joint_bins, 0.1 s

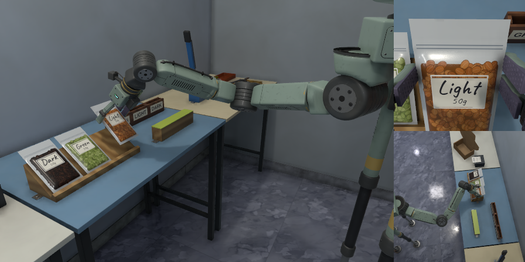R joints 38 74 -66 89 38 -86 -130, 949 -15 143, 66 -14 -74, -21 -98 0, 89. Torso joints 576. Base. Camera 377 769 484, 29 -87 -40, -95 -32 0

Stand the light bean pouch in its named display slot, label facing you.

129 128 128 129 127 129 129 179 128 128 128 128
